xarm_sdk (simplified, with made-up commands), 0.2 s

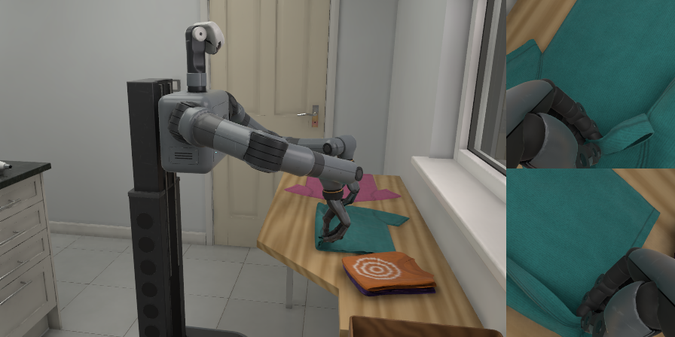R 492 -74 45, -50 0 -87, 87 0 -50, 0, tips 16 46 121, 24 54 125, 6 55 125, -13 48 121. L 535 221 62, -47 17 -87, -80 33 50, 0, tips 17 -47 120, 25 -58 125, 6 -57 124, -13 -52 121. Base. Camera 476 -1389 614, -16 95 -26, 99 17 0
right.set_servo_cartesian([491.8, -74.1, 45.0, -150.0, -0.1, 90.2])
right.set_gripper_position(0)
right.move_thumb(15.7, 46.4, 120.6)
right.move_index(24.1, 54.0, 124.7)
right.move_middle(5.6, 55.5, 124.6)
right.move_ring(-12.7, 48.1, 121.2)
left.set_servo_cartesian([535.4, 221.4, 61.7, 150.3, -1.0, -111.6])
left.set_gripper_position(0)
left.move_thumb(16.9, -46.6, 119.6)
left.move_index(24.5, -58.4, 124.7)
left.move_middle(5.6, -57.3, 124.1)
left.move_ring(-13.0, -51.5, 121.0)
base.move(0.0, 0.0, 0.0)

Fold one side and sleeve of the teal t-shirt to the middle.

right.set_servo_cartesian([496.7, -74.3, 41.6, -148.2, 0.0, 90.2])
right.move_thumb(21.9, 75.5, 103.4)
right.move_index(22.2, 31.6, 113.3)
right.move_middle(5.6, 43.6, 118.9)
right.move_ring(-12.8, 48.8, 121.2)
left.set_servo_cartesian([545.8, 221.2, 52.5, 148.6, -1.0, -114.3])
left.move_thumb(22.0, -73.6, 103.5)
left.move_index(22.5, -35.5, 113.7)
left.move_middle(5.6, -45.6, 118.7)
left.move_ring(-13.1, -51.4, 121.0)
